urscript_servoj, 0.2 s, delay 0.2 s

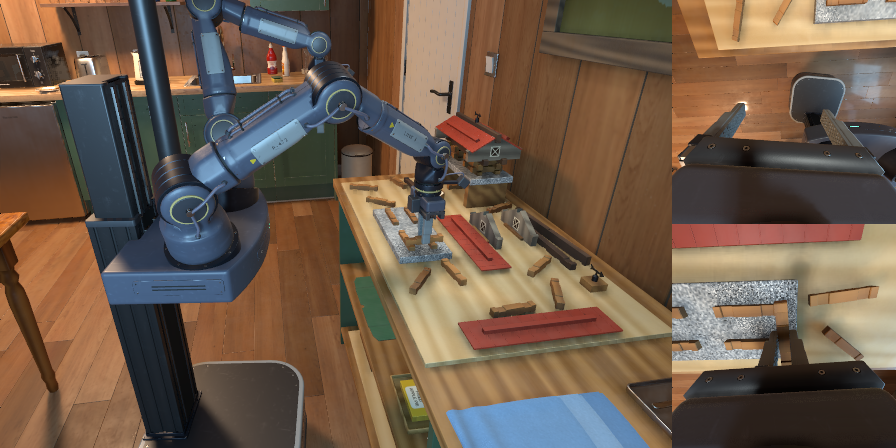R joints -21 65 -2 64 -20 59 20, 577 -6 74, 0 0 -100, 20 -98 0, 15. L joints 6 -7 -4 113 -21 72 -3, 317 331 284, 0 0 -100, 0 -100 0, 110. Torso joints 538. Base. Camera 345 -1008 610, 1 90 -44, 100 -2 -1
servoj([-0.3619, 1.1422, -0.0338, 1.1190, -0.3443, 1.0314, 0.3495]) # right
rq_move(220) # right
servoj([0.0970, -0.1220, -0.0734, 1.9716, -0.3735, 1.2519, -0.0588]) # left
rq_move(0) # left
set_torso([0.538])
set_base([0.000, 0.000, 0.0000])

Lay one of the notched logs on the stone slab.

servoj([-0.3994, 1.1773, -0.0429, 1.0800, -0.3292, 1.0398, 0.4210]) # right
rq_move(254) # right
set_base([0.000, 0.000, 0.0001])
